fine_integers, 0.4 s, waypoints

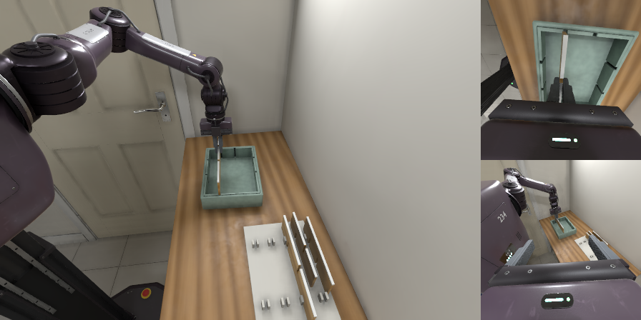R 317 -62 516, -10 92 -38, 99 11 0, 110. L 193 582 125, 6 -11 -99, 90 45 0, 5. Base. Camera 547 5 635, -32 69 -64, 92 40 -2
31692,-6213,51608,-13963,-15550,-9321,11000,19281,58168,12505,15998,25817,-935,493,0,0,0

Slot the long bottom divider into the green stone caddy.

31715,-6399,51586,-13959,-15544,-9327,11000,19288,58124,11653,16009,25579,-1051,0,5,-3,-3
